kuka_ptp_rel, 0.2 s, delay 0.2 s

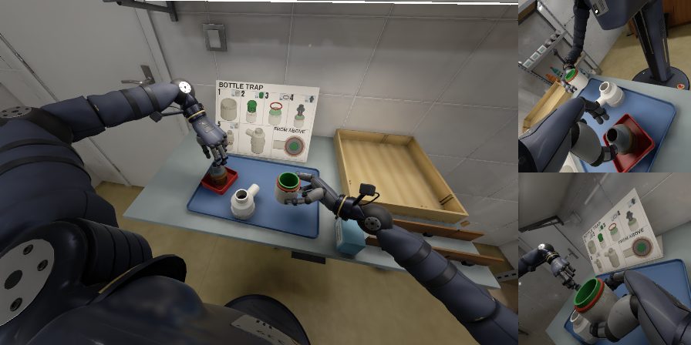R joints 45 33 -66 109 -93 22 -132, 434 103 122, -41 88 -24, 90 43 0, 61, tips 15 8 124, 24 83 125, 6 84 125, -10 42 56, -22 42 50. L joints 105 75 -108 91 131 -85 -91, 436 377 126, 0 -1 -100, 23 97 -1, 46, tips 15 -16 124, 24 -77 125, 6 -77 125, -10 -40 67, -21 -39 60. Torso joints 623. Camera 121 37 534, 60 31 -74, 46 -89 0

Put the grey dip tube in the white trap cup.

R: GRIP(45.9)
L: PTP_REL {A1 -0.99, A2 0.03, A3 -0.13, A4 0.29, A5 -0.52, A6 1.31, A7 -0.64}
L: GRIP(45.6)
